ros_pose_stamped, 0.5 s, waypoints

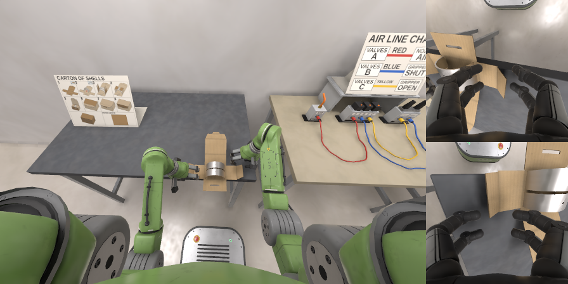R 460 -122 31, 1 31 -95, 0 95 31, 49, tips 19 -32 131, 18 32 130, -18 32 130, -18 -32 130. L 378 126 43, 21 -30 -93, 1 95 -31, 51, tips 18 34 147, 18 -33 146, -18 -33 147, -18 33 146. Base. Head 2 54. Camera 105 3 699, 59 2 -81, 4 -100 0
right_pose: {position: {x: 0.4599, y: -0.1221, z: 0.0308}, orientation: {x: 0.003, y: 0.988, z: 0.157, w: 0.004}}
right_gripper: {position: 0.0486}
right_thumb: {thumb_x: 0.0186, thumb_y: -0.0325, thumb_z: 0.1310}
right_index: {index_x: 0.0184, index_y: 0.0322, index_z: 0.1301}
right_middle: {middle_x: -0.0184, middle_y: 0.0320, middle_z: 0.1305}
right_ring: {ring_x: -0.0184, ring_y: -0.0319, ring_z: 0.1305}
left_pose: {position: {x: 0.3780, y: 0.1256, z: 0.0425}, orientation: {x: -0.012, y: 0.982, z: -0.155, w: 0.104}}
left_gripper: {position: 0.0513}
left_thumb: {thumb_x: 0.0185, thumb_y: 0.0338, thumb_z: 0.1465}
left_index: {index_x: 0.0184, index_y: -0.0335, index_z: 0.1464}
left_middle: {middle_x: -0.0184, middle_y: -0.0333, middle_z: 0.1468}
left_ring: {ring_x: -0.0184, ring_y: 0.0335, ring_z: 0.1463}
base: {forward: 0.0000, left: 0.0000, turn_left: 0.000}
head: {pan: 0.037, tilt: 0.944}

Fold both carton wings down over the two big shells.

right_pose: {position: {x: 0.4584, y: -0.1212, z: 0.0294}, orientation: {x: 0.001, y: 0.988, z: 0.155, w: 0.000}}
right_gripper: {position: 0.0484}
right_thumb: {thumb_x: 0.0186, thumb_y: -0.0325, thumb_z: 0.1311}
right_index: {index_x: 0.0184, index_y: 0.0321, index_z: 0.1301}
right_middle: {middle_x: -0.0184, middle_y: 0.0319, middle_z: 0.1300}
right_ring: {ring_x: -0.0184, ring_y: -0.0319, ring_z: 0.1298}
left_pose: {position: {x: 0.3782, y: 0.1261, z: 0.0411}, orientation: {x: -0.015, y: 0.983, z: -0.154, w: 0.102}}
left_gripper: {position: 0.0516}
left_thumb: {thumb_x: 0.0185, thumb_y: 0.0335, thumb_z: 0.1466}
left_index: {index_x: 0.0184, index_y: -0.0339, index_z: 0.1464}
left_middle: {middle_x: -0.0184, middle_y: -0.0333, middle_z: 0.1465}
left_ring: {ring_x: -0.0184, ring_y: 0.0334, ring_z: 0.1462}
base: {forward: 0.0001, left: 0.0002, turn_left: 0.000}
